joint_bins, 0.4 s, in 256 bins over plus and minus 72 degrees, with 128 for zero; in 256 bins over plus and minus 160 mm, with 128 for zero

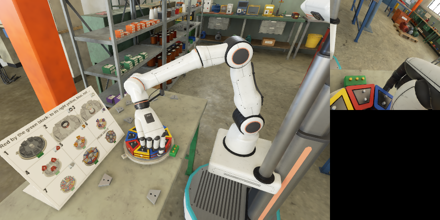R joints -25 16 99 2 101 -156, 422 291 53, 0 1 -100, -77 64 0, 29, tips 21 32 177, 21 100 178, 9 64 89, -14 61 79, -31 59 72. Torso joints 353. Base. Camera 166 790 660, 32 -75 -58, -92 -39 0

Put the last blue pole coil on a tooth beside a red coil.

128 125 122 122 139 128 63 127 119 129 127 137 129 128 128 129 128 128 128 128 128 129 128 128 128 128
